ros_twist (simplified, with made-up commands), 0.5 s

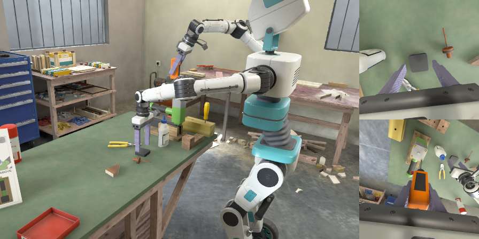R 533 93 1134, 42 8 -90, -19 98 0, 42. L 546 352 794, 0 0 -100, -9 100 0, 80. Base. Camera -213 1430 1429, 43 -83 -35, -88 -48 5

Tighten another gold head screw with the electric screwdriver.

right_twist: {linear: {x: -0.006, y: -0.003, z: 0.049}, angular: {x: 0.00, y: 0.00, z: 0.00}}
right_gripper: {position: 0.032}
left_twist: {linear: {x: 0.000, y: 0.000, z: 0.000}, angular: {x: 0.00, y: 0.00, z: 0.00}}
left_gripper: {position: 0.080}
cmd_vel: {linear: {x: 0.000, y: 0.000}, angular: {z: 0.000}}
